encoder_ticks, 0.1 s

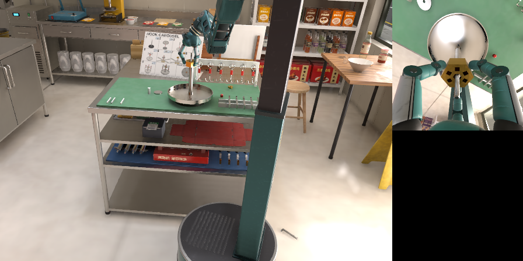R joints 62 34 78 40 -101 111, 374 -394 1038, 0 0 -100, -95 -33 0, 55, tips 0 -35 152, 30 17 152, -32 19 153. Torso joints 835. Base. Camera -189 1199 1558, 27 -83 -49, -94 -33 4
2748,2433,2932,2508,904,3312,55,0,-35,152,30,17,152,-32,19,153,835,0,0,2048

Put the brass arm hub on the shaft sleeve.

2749,2432,2933,2508,903,3312,66,0,-42,152,37,21,152,-38,22,153,835,0,0,2048
